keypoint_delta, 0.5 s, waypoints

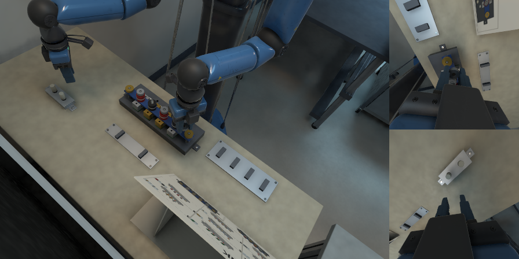R -334 667 606, 1 100 -1, -32 1 95, 29. L 53 655 427, 1 100 -1, -91 0 -41, 24. Base. Camera 1588, 11 84 53, 99 -13 0

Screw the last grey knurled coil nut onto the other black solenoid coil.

R423534510520500516475499485 L424463576527500489467500518 B500500500
